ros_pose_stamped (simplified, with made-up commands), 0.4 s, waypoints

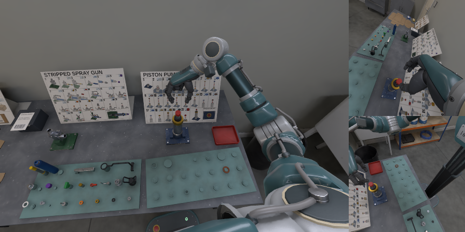R 508 -146 317, -20 7 -98, 37 93 -1, 42, tips 15 18 125, 24 75 125, 6 76 125, -10 40 66, -21 39 60. Base. Head -15 55. Camera 124 -23 783, 55 -15 -82, -26 -97 0
pose: {position: {x: 0.5085, y: -0.1459, z: 0.3172}, orientation: {x: -0.189, y: -0.976, z: -0.017, w: 0.108}}
gripper: {position: 0.0422}
thumb: {thumb_x: 0.0146, thumb_y: 0.0179, thumb_z: 0.1246}
index: {index_x: 0.0238, index_y: 0.0748, index_z: 0.1251}
middle: {middle_x: 0.0060, middle_y: 0.0756, middle_z: 0.1254}
ring: {ring_x: -0.0101, ring_y: 0.0403, ring_z: 0.0661}
little: {little_x: -0.0213, little_y: 0.0391, little_z: 0.0598}
base: {forward: 0.0000, left: 0.0000, turn_left: 0.000}
head: {pan: -0.261, tilt: 0.959}

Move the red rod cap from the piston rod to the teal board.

pose: {position: {x: 0.5100, y: -0.1448, z: 0.2284}, orientation: {x: -0.189, y: -0.976, z: -0.017, w: 0.108}}
gripper: {position: 0.0411}
index: {index_x: 0.0239, index_y: 0.0750, index_z: 0.1252}
middle: {middle_x: 0.0060, middle_y: 0.0752, middle_z: 0.1247}
little: {little_x: -0.0205, little_y: 0.0391, little_z: 0.0599}
head: {pan: -0.260, tilt: 0.959}
